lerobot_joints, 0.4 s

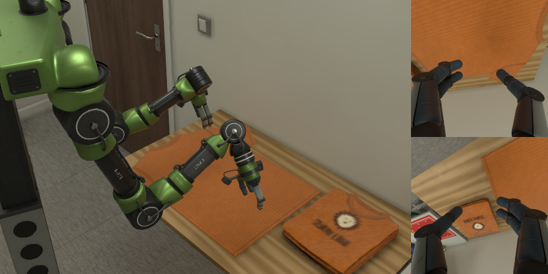R joints -8 13 110 -44 -109 -98, 555 -236 1053, 21 0 -98, 0 100 0, 59, tips 0 -39 145, 12 37 146, -12 37 146. L joints -6 17 103 -44 -108 -97, 588 240 1054, 21 0 -98, -1 100 0, 59, tips 0 39 145, 12 -37 146, -12 -37 146. Torso joints 740. Base. Camera -50 -1242 2109, 33 75 -58, 92 -40 0
{"right_j1.pos": -7.7, "right_j2.pos": 12.5, "right_j3.pos": 109.6, "right_j4.pos": -44.2, "right_j5.pos": -109.4, "right_j6.pos": -98.2, "right_grip.pos": 47, "right_thumb_x.pos": 0.0, "right_thumb_y.pos": -39.1, "right_thumb_z.pos": 145.3, "right_index_x.pos": 11.5, "right_index_y.pos": 37.4, "right_index_z.pos": 146.3, "right_middle_x.pos": -11.5, "right_middle_y.pos": 37.4, "right_middle_z.pos": 146.3, "left_j1.pos": -6.3, "left_j2.pos": 16.9, "left_j3.pos": 103.2, "left_j4.pos": -43.7, "left_j5.pos": -107.5, "left_j6.pos": -97.4, "left_grip.pos": 47, "left_thumb_x.pos": 0.0, "left_thumb_y.pos": 38.9, "left_thumb_z.pos": 145.5, "left_index_x.pos": 11.5, "left_index_y.pos": -37.5, "left_index_z.pos": 146.2, "left_middle_x.pos": -11.5, "left_middle_y.pos": -37.5, "left_middle_z.pos": 146.2, "t1.pos": 739.9, "forward.pos": 0.0, "left.pos": 0.0, "turn_left.pos": 0.0}

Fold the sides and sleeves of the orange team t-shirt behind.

{"right_j1.pos": -7.8, "right_j2.pos": 12.4, "right_j3.pos": 109.8, "right_j4.pos": -44.3, "right_j5.pos": -109.5, "right_j6.pos": -98.2, "right_grip.pos": 47, "right_thumb_x.pos": 0.0, "right_thumb_y.pos": -39.6, "right_thumb_z.pos": 145.3, "right_index_x.pos": 11.5, "right_index_y.pos": 37.8, "right_index_z.pos": 146.3, "right_middle_x.pos": -11.5, "right_middle_y.pos": 37.8, "right_middle_z.pos": 146.3, "left_j1.pos": -6.2, "left_j2.pos": 16.8, "left_j3.pos": 103.4, "left_j4.pos": -43.6, "left_j5.pos": -107.5, "left_j6.pos": -97.5, "left_grip.pos": 47, "left_thumb_x.pos": 0.0, "left_thumb_y.pos": 38.8, "left_thumb_z.pos": 144.9, "left_index_x.pos": 11.5, "left_index_y.pos": -37.8, "left_index_z.pos": 146.3, "left_middle_x.pos": -11.5, "left_middle_y.pos": -37.8, "left_middle_z.pos": 146.3, "t1.pos": 739.9, "forward.pos": 45.5, "left.pos": -51.0, "turn_left.pos": 6.2}
